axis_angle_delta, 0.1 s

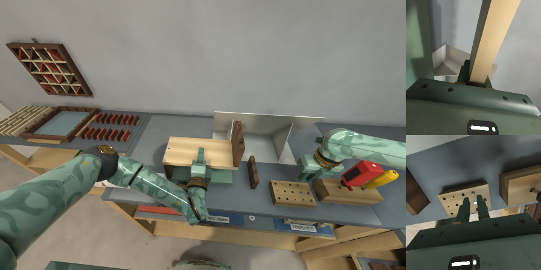R 435 -365 104, 0 0 -100, -1 -100 0, 17. L 484 42 159, 100 -1 0, 0 -2 100, 18. Base. Head 5 46. Camera 132 6 624, 70 6 -72, 8 -100 0

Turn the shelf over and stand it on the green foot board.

right position: -0.1 0.0 0.0
left position: 0.0 0.0 -0.4; rotation: 0.26 -0.96 0.11 0.6; gripper: 0.0
base: 0.0 0.0 0.0
